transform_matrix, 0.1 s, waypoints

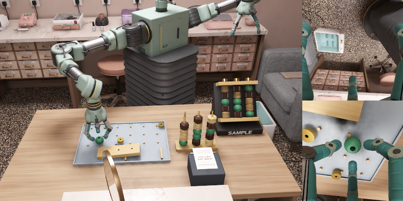R 297 -593 55, 0 0 -100, -81 -59 0, 45, tips 0 -31 147, 27 15 146, -26 15 147. L 351 285 340, 0 0 -100, 0 -100 0, 142, tips 0 82 147, 71 -41 147, -71 -41 147. Base. Camera 1208 -1007 859, -66 52 -54, 62 78 -2
right matrix: 0.587 -0.810 -0.001 0.297 -0.810 -0.587 0.000 -0.593 -0.001 0.001 -1.000 0.055; gripper: 0.045; thumb: 0.000 -0.031 0.147; index: 0.027 0.015 0.146; middle: -0.026 0.015 0.147
left matrix: 1.000 0.000 -0.002 0.351 0.000 -1.000 0.000 0.285 -0.002 0.000 -1.000 0.340; gripper: 0.142; thumb: 0.000 0.082 0.147; index: 0.071 -0.041 0.147; middle: -0.071 -0.041 0.147
base: 0.000 0.000 0.000

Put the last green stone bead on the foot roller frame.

right matrix: 0.586 -0.810 -0.005 0.297 -0.810 -0.586 -0.002 -0.594 -0.002 0.005 -1.000 0.033; gripper: 0.044; index: 0.026 0.015 0.146
left matrix: 1.000 0.000 -0.001 0.351 0.000 -1.000 -0.001 0.285 -0.001 0.001 -1.000 0.340
base: 0.000 0.000 0.001
